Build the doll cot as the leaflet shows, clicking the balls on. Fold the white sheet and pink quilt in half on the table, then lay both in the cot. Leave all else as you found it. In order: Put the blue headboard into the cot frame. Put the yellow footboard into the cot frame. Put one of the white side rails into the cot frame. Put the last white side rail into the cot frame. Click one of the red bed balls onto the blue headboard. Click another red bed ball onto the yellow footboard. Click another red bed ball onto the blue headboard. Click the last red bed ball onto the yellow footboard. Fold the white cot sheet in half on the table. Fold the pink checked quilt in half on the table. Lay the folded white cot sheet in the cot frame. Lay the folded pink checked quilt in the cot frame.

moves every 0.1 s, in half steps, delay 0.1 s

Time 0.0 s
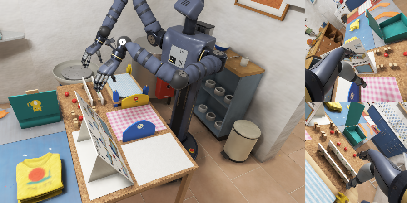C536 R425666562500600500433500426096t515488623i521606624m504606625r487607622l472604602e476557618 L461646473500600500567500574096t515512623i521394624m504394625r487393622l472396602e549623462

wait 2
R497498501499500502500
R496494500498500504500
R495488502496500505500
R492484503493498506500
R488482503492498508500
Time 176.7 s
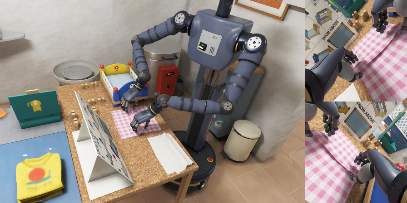C536 R492707503499600499423499436043t515517624i521576625m504575625r487574622l472580609e494633595 L510708465499600500599501516043t515483625i521425625m504425625r488424622l472423610e613652457

Lm500499500
R500502500r500501500 L500502500
hold
hold
hold
L502500501
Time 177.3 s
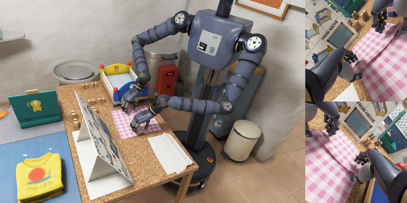C536 R492707503499600499423499436046t515516624i521577625m504577625r488578621l472580609e494633595 L510708465499600500599501516046t515483625i521423626m504423625r487422622l472421609e614652457

R502500501
hold
hold
hold
R502512501 L502510501500498500500
R506522502 L504518502
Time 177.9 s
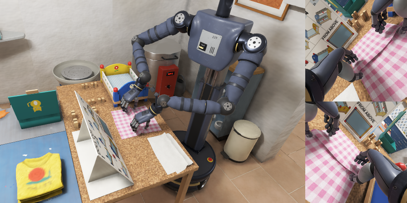C536 R492707503499600499423499436046t515516624i521577625m504577625r488578621l472580609e494633595 L510708465499600500599501516046t515483625i521423626m504423625r487422622l472421609e614652457

R506524502 L502520501
R502520501 L500518500
R500512500
R500504500 L502506501
hold
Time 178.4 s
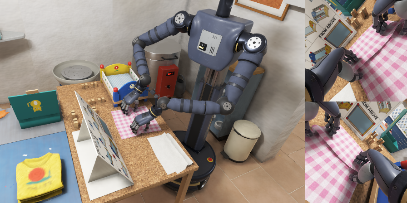C536 R493712504499600499423499436046t515516624i521577625m504577625r488578621l472580609e495635594 L510712466499600500599501517046t515483625i521423626m504423625r487422622l472421609e614653459

hold
Rt500505500i500496500m500495500r500495500l500495500 Lt500494500i500505500m500505500r500505500l500505500
R500506500
Ri500496500m500495500r500495500l500495500 Li500506500m500505500r500506500l501505500
Rt500505500i500496500m500494500r500495500l500495500 Lt501494500i500506500m500505500r500506500l501505500
Rt501505500i500496500m500495500r500495500l500495500 Lt501494500i500506500m500505500r500506500l500505500
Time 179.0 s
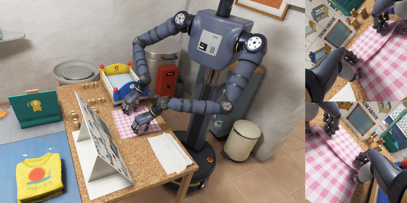C536 R493712504499600499423499436041t514517624i521573625m504573626r488573621l472574609e495635594 L511712466499600500599501517038t514482625i521429626m504428625r488428622l472426609e614653459

Ri500496500m500494500r500495500l500495500 Lt501498499i500506500m500505500r500506500l500505500
Rt501501500i500496501m500494500r500495500l500495500 Li500506500m500505500r500506500l500505500
Ri500496500m500494499r500495500l501495500 Li500506499m500505500r500506500l500505500
Ri500495500m500498499r500495500l501495500 Li500507500m500505500r500506500l500505500
Ri500494500r500495500l500495500 Lm500505500r500506500l500505500
